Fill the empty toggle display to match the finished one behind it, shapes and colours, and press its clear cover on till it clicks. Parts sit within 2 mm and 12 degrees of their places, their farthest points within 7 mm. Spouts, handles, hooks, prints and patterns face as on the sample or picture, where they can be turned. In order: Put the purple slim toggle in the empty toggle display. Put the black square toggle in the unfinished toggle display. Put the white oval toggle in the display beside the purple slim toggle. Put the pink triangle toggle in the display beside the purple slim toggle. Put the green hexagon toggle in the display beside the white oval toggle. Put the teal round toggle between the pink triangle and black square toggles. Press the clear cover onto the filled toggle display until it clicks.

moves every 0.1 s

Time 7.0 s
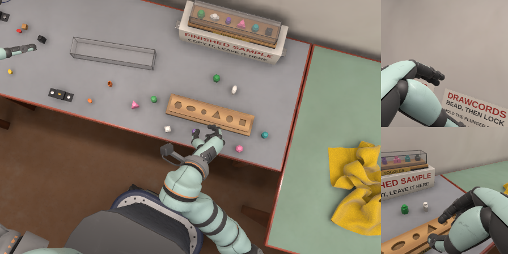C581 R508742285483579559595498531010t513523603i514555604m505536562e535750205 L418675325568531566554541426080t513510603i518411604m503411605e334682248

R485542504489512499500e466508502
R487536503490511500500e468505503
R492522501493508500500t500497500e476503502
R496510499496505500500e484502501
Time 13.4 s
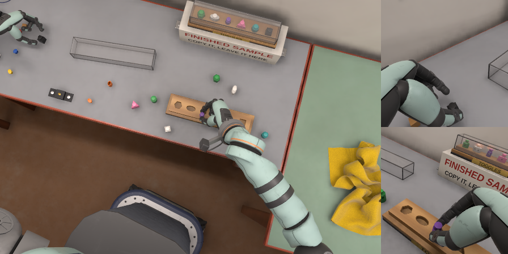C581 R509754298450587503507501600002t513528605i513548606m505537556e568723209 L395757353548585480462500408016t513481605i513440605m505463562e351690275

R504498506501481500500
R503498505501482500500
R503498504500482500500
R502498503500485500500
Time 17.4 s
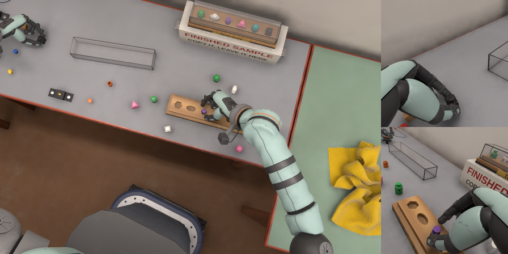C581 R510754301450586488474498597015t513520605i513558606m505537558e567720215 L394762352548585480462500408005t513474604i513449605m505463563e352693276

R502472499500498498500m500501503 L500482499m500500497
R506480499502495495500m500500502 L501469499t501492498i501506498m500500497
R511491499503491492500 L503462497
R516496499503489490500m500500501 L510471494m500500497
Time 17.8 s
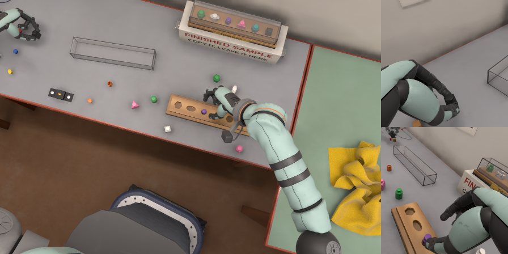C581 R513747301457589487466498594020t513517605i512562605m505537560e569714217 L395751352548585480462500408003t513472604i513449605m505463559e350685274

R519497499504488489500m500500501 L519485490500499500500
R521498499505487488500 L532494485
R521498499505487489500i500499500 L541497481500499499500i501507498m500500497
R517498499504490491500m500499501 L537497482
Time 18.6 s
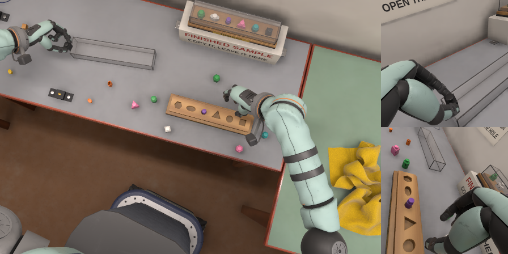C581 R528747302485598491440499580020t513517605i512562605m505536562e570710218 L420748342549585481464500407003t513472604i513449605m506463554e351677275

R512498499504493494500 L527498487m500499499
R513499499504493494500 L526497487500499500500
R513498498505492494500 L529498485
R516498498507490493500 L538498481
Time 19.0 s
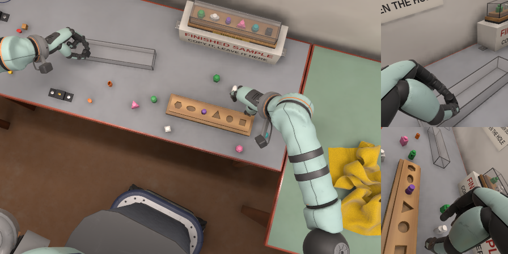C581 R533747302495600496431499572020t513517605i512562605m505536562e571709218 L432748337550585482465501406004t513472604i513449605m506462553e360667282

R520499498509488491500 L545498478500499501500
R522499498509487491500 L547497477500498501500e541483520
R522498498509488492500 L547498477e536491517
R521498497510488492500 L547499477500499500500e534499516
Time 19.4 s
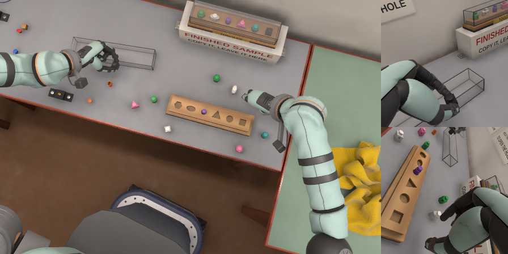C581 R543747302506599510419499558020t513517605i512562605m505536562e572710215 L453748328550585483467500406004t513472604i513449605m506462553e376659290

R521499497511487492500 L548498477500499500500e534503515
R521499498511487493500 L548498477499498500500e533507514
R521499498511488494500e502503498 L548498477e533512513
R519499498511488495500 L547499477500499500500e531518512
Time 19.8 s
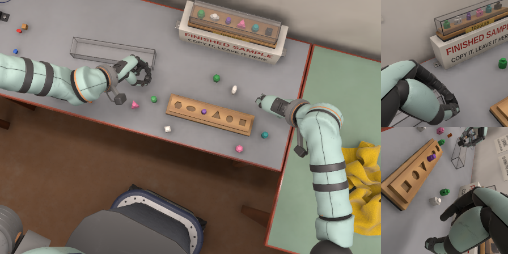C581 R553747303513595529409500541020t513517605i512562605m505536562e574712211 L474748319550585483469500405004t513472604i513449605m506462553e390662297

R515498498510490495500 L547498477e533520510
R509500498506493497500 L547499477500499499500e533524509
R504497498503496498500 L547497477500498499500e534525507
R500501498 L547501477e537527505
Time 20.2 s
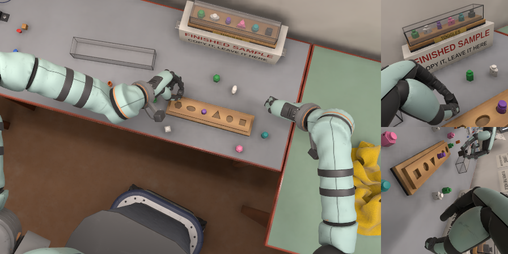C581 R557747303513591539405500531020t513517605i512562605m505536562e575714209 L493748311550585484470500405004t513472604i513449605m506462553e405671301

L548497479500499499500e539522501
L547498478500498499500e544517497
L547499477e549511492
L547498477501499499500e549508488
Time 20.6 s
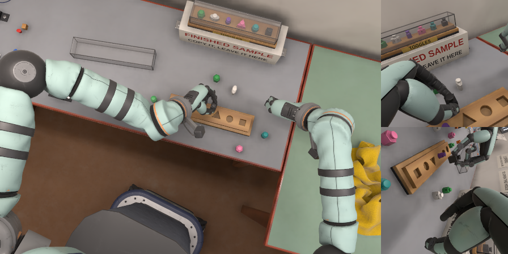C581 R558747303513591540405501530020t513517605i512562605m505536562e575713209 L518748301550585485472499404004t513472604i513449605m506462553e424678300

L543499479501499499500e545508486
L536501483
L526504488500499499500
L512509494
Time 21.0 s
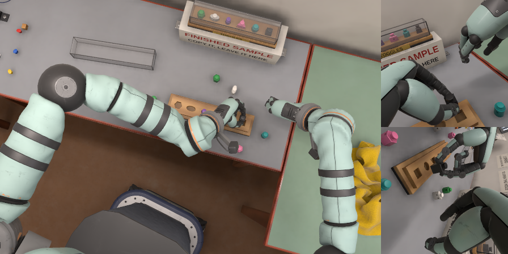C581 R558747303513591540405500530020t513517605i512562605m505536562e575713209 L534749294550585486474500404004t513472604i513449605m506462553e440681295

L502512498
L499509500
L499505500e501510499
Le499507500
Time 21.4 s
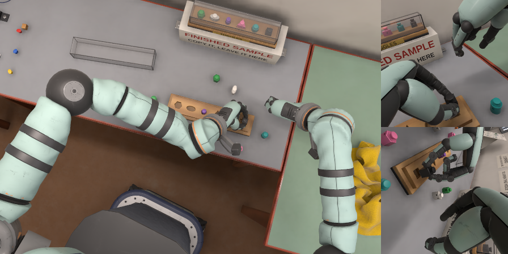C581 R558747303513591540405501530020t513517605i512562605m505536562e575713209 L535753293551585486474500403004t513472604i513449605m506462553e442686294

L498499499
hold
hold
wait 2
R497498500 L498498500
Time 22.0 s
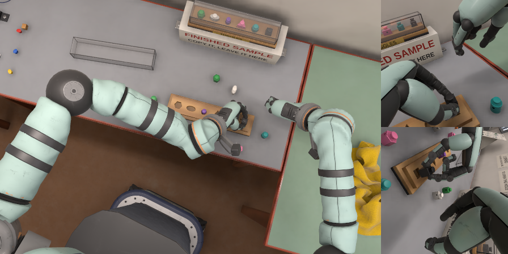C581 R558747303513591540405500530020t513517605i512562605m505536562e575713209 L535754293551585486474500403004t513472604i513449605m506462553e441686295

L497498500
R498497500
hold
hold
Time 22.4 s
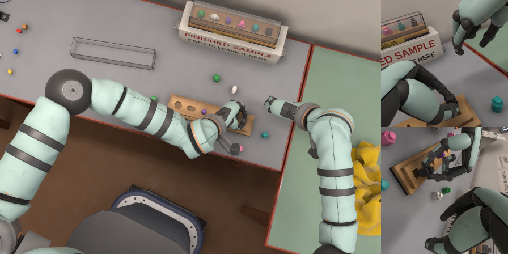C581 R557747303513591540405500530020t513517605i512562605m505536562e575713209 L535754294551585486474500403004t513472604i513449605m506462553e441686295

L499499500500499500500
L499500499500498501500
L499502498500497502500
L499503499
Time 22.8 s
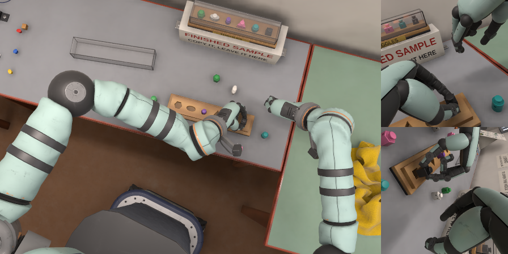C581 R557747303513591540405500530020t513517605i512562605m505536562e575713209 L535755293550586488477499403004t513472604i513449605m506462553e442687294

L499503500e499511500
L499503500e497514500
L498502500e497512500
L498502499
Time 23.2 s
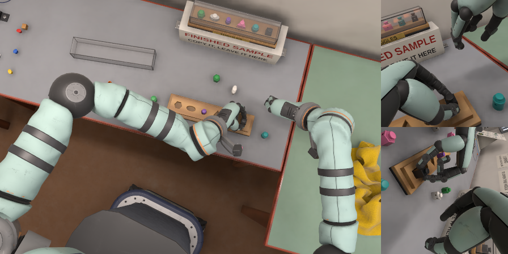C581 R557747303513591540405500530020t513517605i512562605m505536562e575713209 L535757293550586488477499403004t513472604i513449605m506462553e441691294

R498499499 L498502499
L499501499
L499501499
hold
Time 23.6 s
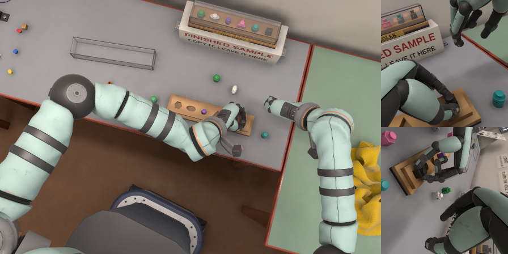C581 R557747303513591540405500530020t513517605i512562605m505536562e575713209 L535758293550586488477499403004t513472604i513449605m506462553e441692294

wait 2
Lt501497499i501504499
L499499500t500499500i500501500
Lt500501500i500499500
Lt500502500i500498500
L499497499t500502500i500498500
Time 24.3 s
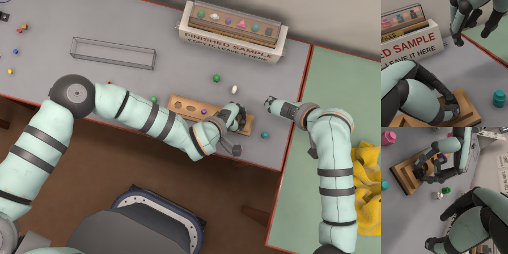C581 R557747303513591540405500530020t513517605i512562605m505536562e575713209 L535758293550586488477499403007t513474604i513447605m506462553e441693294

L499496499t500503500i500497500
L498491499t500504500i500497500m500500501
L497486500t500504500i500497500m500501504
R496499501 L493484501500503500500i500497500m500502506
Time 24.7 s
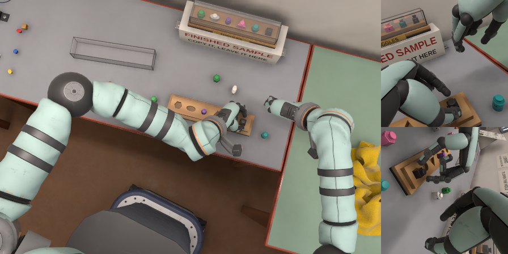C581 R557747303513591540405500530020t513517605i512562605m505536562e575713209 L534754293550586487476499403012t513478604i513444605m506463555e440691295

R491501503 L486484503500507500500t500502500m500501506
R480505509 L473489506500512500500m500500505e470486513
R470509515 L461496508500516501500m500500504e458486515
R462511519 L454499510500519501500e452487514
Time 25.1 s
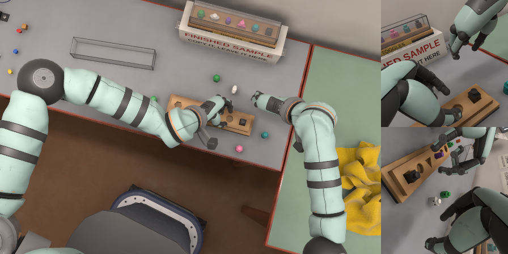C581 R547751308513591539405500530020t513517605i512562605m505536562e571715213 L521751296546586478458500409013t513479604i513442605m506464561e428685299

R458513520 L451499510500519501500e450486510
R461512518 L451498510500519501500e451483506
R467509515501500500500 L452498509500519501500e456479502
R478506509 L452499509500519501500e464475498
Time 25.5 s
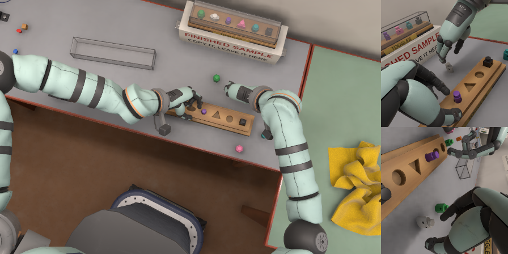C581 R532756315513591540405500530020t513517605i512562605m505536562e563718221 L500751299537587467434500425013t513479604i513442605m506464562e406678302

R489502504 L452499510501519501500e472469495
L452499509501519501500e483464493
R499499499 L452500509500518501500e493465492
R500498499 L452499510500518501500e498467493
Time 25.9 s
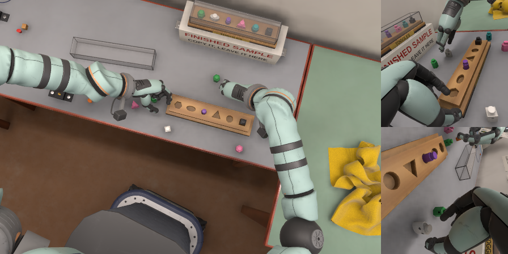C581 R530757316513591540405500530020t513517605i512562605m505536562e561718223 L479751303527588460416501446013t513479604i513442605m506464562e396665299

L453501509500519501500e500475493
L460504508501518501500e498490497
L469507506501515501500e496502500
L481506503500510501500e498507502
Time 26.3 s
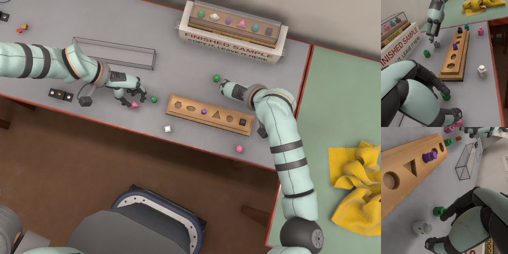C581 R530757316513591540405500530020t513517605i512562605m505536562e561718223 L463754306516588455406501467013t513479604i513442605m506464562e392660297

L492504501e501506503
L498501500500501501500e502504502
hold
hold
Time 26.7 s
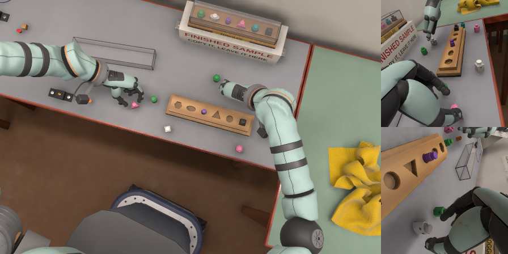C581 R530757316513591540405500530020t513517605i512562605m505536562e561719223 L462754306514588455405500469013t513479604i513442605m506464562e392661297

hold
hold
hold
R501499498 L501499498
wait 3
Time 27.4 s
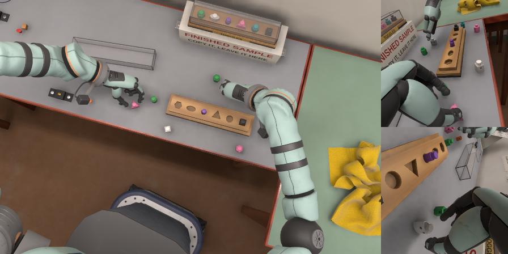C581 R530757316513591540405500530020t513517605i512562605m505536562e561719222 L462755306514588455405500469013t513479604i513442605m506464562e392661297

R500504499t500506500i500495500
R500509499
R500510498t500506500
R500509498t500505500i500495500
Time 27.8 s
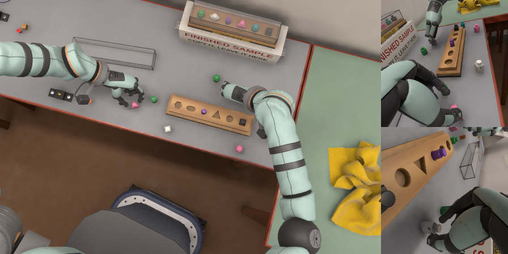C581 R530761316513591540405500530012t513523605i512557605m505536562e560720222 L462755306514588455405500469013t513479604i513442605m506464562e392661297

R500505499t500505500i500495500
R500501499t500505500i500495500
Rt500505500i501495500
Rt500505500i501495500
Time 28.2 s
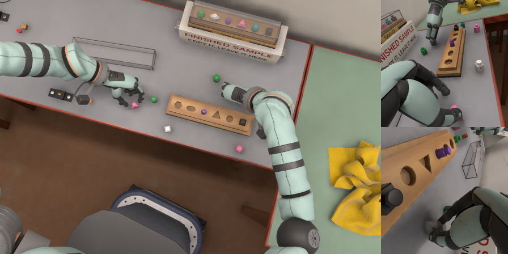C581 R530762316513591540405500530004t513527605i513552605m505536562e559721222 L462755306514588455405500469013t513479604i513442605m506464562e392661297

Rt500504500i501495500
R500497499t500503499i500497499
R500491499t501507497i501494497m500500498
R500483498t501509497i501493497m500500497
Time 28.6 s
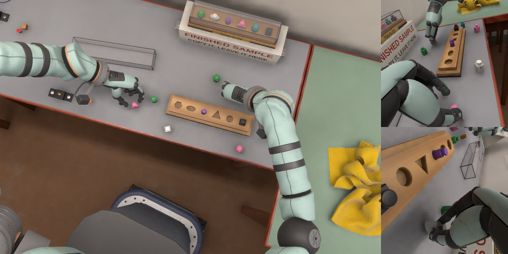C581 R530760316513591540405500530002t513529605i513550605m505537561e560721222 L462755306514588455405500469013t513479604i513442605m506464562e392661297

R499475498500501500500t500510497i501492498
R498473498500504500500m500500497
R494482497500510500500i501491498m500500497
R491492495500515500500t501508498
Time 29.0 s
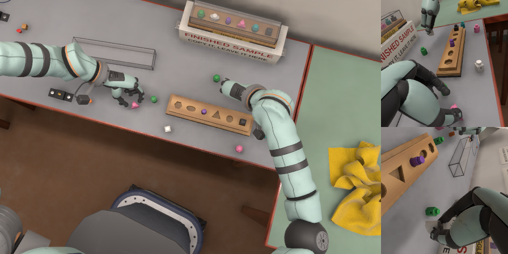C581 R529752315518591538409501540001t512530604i513550606m505537558e563717222 L462755306514588455405500469013t513479604i513442605m506464562e392661297

R487497494500517501500
R486498494501518501500m500500497
R485499494500519500500
R485499493500519500500
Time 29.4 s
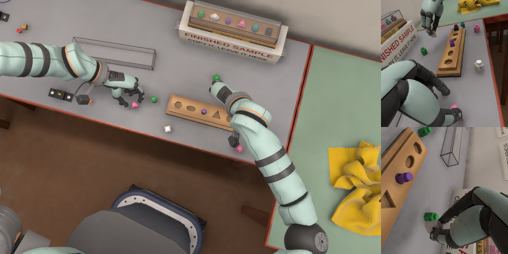C581 R523752313527591532423500564001t513530605i513550606m506537555e563719221 L462755306514588455405500469013t513479604i513442605m506464562e392661297

R485498494500519500500m500500498
R485498494500520500500
R485499494500520500500
R485499494500519500500
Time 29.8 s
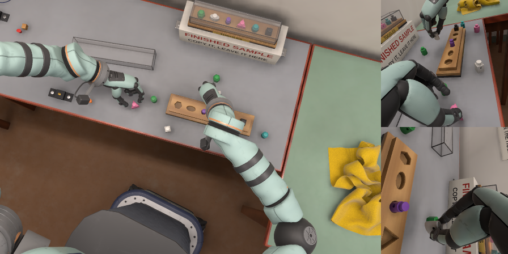C581 R517752310535591523445500584001t513530605i513550606m506537553e558722222 L462755306514588455405500469013t513479604i513442605m506464562e392661297

R485498494500519500500m500501499
R486498493500520500500
R486499493500520500500
R485499494500519500500
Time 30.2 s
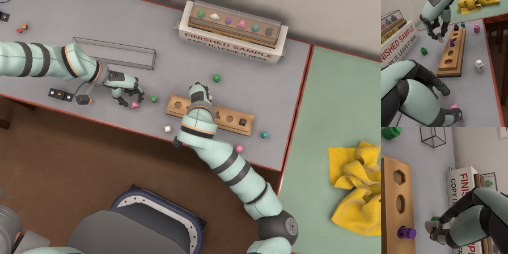C581 R511752307541591511472500596002t513530605i513550606m506538553e549726226 L462755306514588455405500469013t513479604i513442605m506464562e392661297

R485498494500519500500
R486498494500519500500
R486499494500519500500
R487499494500519500500
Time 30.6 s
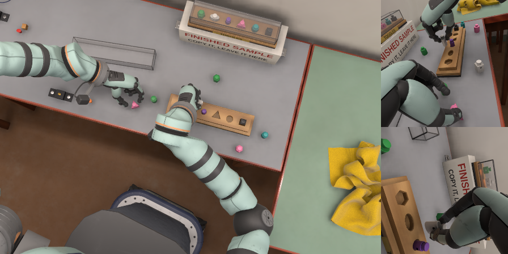C581 R504752305542591499501501600002t513530605i513550606m506538553e537731229 L462755306514588455405500469013t513479604i513442605m506464562e392661297

R488501494500519500500
R489503495500518499500
R492503496501513499500
R496502497501507500500
